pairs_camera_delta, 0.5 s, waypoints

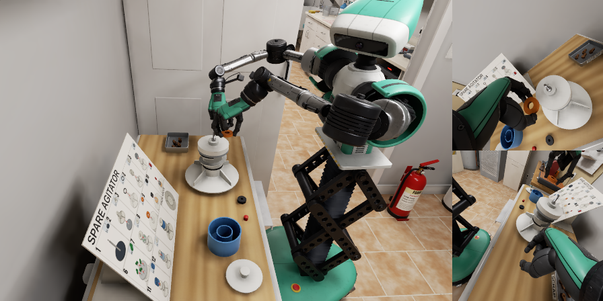R -6 -114 1271, 15 83 53, -9 55 -83, 8, tips 15 30 124, 15 63 125, 6 43 74, -10 40 66, -22 39 60. L 3 -60 987, -6 83 55, 99 1 11, 31, tips 15 -22 124, 24 -68 125, 6 -66 125, -11 -43 56, -22 -42 51. Base. Camera 751, 6 -83 -56

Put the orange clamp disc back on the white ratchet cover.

R: position x=+0 y=+0 z=+0 grip=+1 thumb thumb_x=+0 thumb_y=+0 thumb_z=+0 index index_x=-1 index_y=+0 index_z=+0 middle middle_x=+0 middle_y=+0 middle_z=+0 ring ring_x=+0 ring_y=+0 ring_z=+0 little little_x=+0 little_y=+0 little_z=+0 | L: position x=-46 y=-10 z=+52 rotation rx=+0.2 ry=-0.2 rz=+0.3 grip=-15 thumb thumb_x=+1 thumb_y=-12 thumb_z=-2 index index_x=-1 index_y=+7 index_z=-2 middle middle_x=+0 middle_y=+3 middle_z=-1 ring ring_x=+0 ring_y=+0 ring_z=+0 little little_x=+0 little_y=+0 little_z=+0
